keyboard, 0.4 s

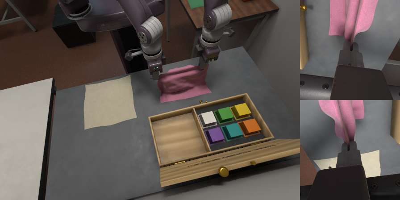R -32 532 394, 0 100 -3, 20 -3 -98, 2. L 176 535 441, 1 100 0, -21 0 98, 3. Base. Camera 1475, -9 88 46, 99 10 0

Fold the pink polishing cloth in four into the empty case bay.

R> a11 f46 w47 i1 j1 x2 L> a10 f45 w48 x3
